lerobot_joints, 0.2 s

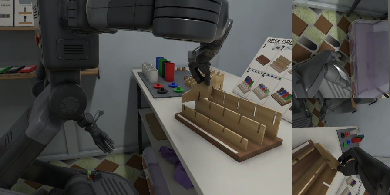R joints 87 84 -90 120 104 -46 -75, 418 -298 889, 48 -7 -87, -4 99 -10, 0, tips 15 39 125, 24 55 125, 6 52 125, -10 43 55, -22 42 50. L joints -21 3 5 67 57 -22 50, 218 192 410, 46 -74 -48, -18 -61 77, 96, tips 15 12 123, 21 -106 124, 4 -106 125, -13 -107 122, -28 -104 102. Torso joints 244. Base. Camera -132 -796 1091, 48 81 -34, 86 -51 -1
{"right_j1.pos": 86.9, "right_j2.pos": 84.0, "right_j3.pos": -90.0, "right_j4.pos": 119.8, "right_j5.pos": 103.5, "right_j6.pos": -46.2, "right_j7.pos": -75.4, "right_grip.pos": 0, "right_thumb_x.pos": 15.1, "right_thumb_y.pos": 38.6, "right_thumb_z.pos": 124.9, "right_index_x.pos": 24.3, "right_index_y.pos": 55.1, "right_index_z.pos": 124.9, "right_middle_x.pos": 5.6, "right_middle_y.pos": 52.1, "right_middle_z.pos": 125.0, "right_ring_x.pos": -9.9, "right_ring_y.pos": 43.5, "right_ring_z.pos": 55.3, "right_little_x.pos": -22.1, "right_little_y.pos": 42.2, "right_little_z.pos": 50.5, "left_j1.pos": -20.5, "left_j2.pos": 2.7, "left_j3.pos": 4.9, "left_j4.pos": 66.9, "left_j5.pos": 57.4, "left_j6.pos": -22.4, "left_j7.pos": 49.8, "left_grip.pos": 100, "left_thumb_x.pos": 15.1, "left_thumb_y.pos": 12.0, "left_thumb_z.pos": 123.1, "left_index_x.pos": 21.1, "left_index_y.pos": -105.7, "left_index_z.pos": 124.2, "left_middle_x.pos": 4.0, "left_middle_y.pos": -106.2, "left_middle_z.pos": 125.3, "left_ring_x.pos": -12.5, "left_ring_y.pos": -106.9, "left_ring_z.pos": 121.5, "left_little_x.pos": -28.1, "left_little_y.pos": -104.4, "left_little_z.pos": 102.2, "t1.pos": 243.8, "forward.pos": 0.0, "left.pos": 0.0, "turn_left.pos": 0.0}

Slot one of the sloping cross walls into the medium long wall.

{"right_j1.pos": 86.1, "right_j2.pos": 84.2, "right_j3.pos": -90.2, "right_j4.pos": 119.3, "right_j5.pos": 104.6, "right_j6.pos": -45.0, "right_j7.pos": -77.0, "right_grip.pos": 0, "right_thumb_x.pos": 15.4, "right_thumb_y.pos": 56.2, "right_thumb_z.pos": 118.6, "right_index_x.pos": 23.0, "right_index_y.pos": 49.5, "right_index_z.pos": 122.8, "right_middle_x.pos": 5.1, "right_middle_y.pos": 41.9, "right_middle_z.pos": 119.6, "right_ring_x.pos": -10.0, "right_ring_y.pos": 43.7, "right_ring_z.pos": 55.2, "right_little_x.pos": -21.7, "right_little_y.pos": 42.2, "right_little_z.pos": 50.4, "left_j1.pos": -20.5, "left_j2.pos": 2.7, "left_j3.pos": 4.9, "left_j4.pos": 66.9, "left_j5.pos": 57.4, "left_j6.pos": -22.4, "left_j7.pos": 49.8, "left_grip.pos": 100, "left_thumb_x.pos": 15.0, "left_thumb_y.pos": 11.9, "left_thumb_z.pos": 123.1, "left_index_x.pos": 21.1, "left_index_y.pos": -105.6, "left_index_z.pos": 124.3, "left_middle_x.pos": 4.0, "left_middle_y.pos": -106.2, "left_middle_z.pos": 125.3, "left_ring_x.pos": -12.6, "left_ring_y.pos": -106.9, "left_ring_z.pos": 121.5, "left_little_x.pos": -28.2, "left_little_y.pos": -104.3, "left_little_z.pos": 102.2, "t1.pos": 243.8, "forward.pos": 0.1, "left.pos": 0.2, "turn_left.pos": 0.0}
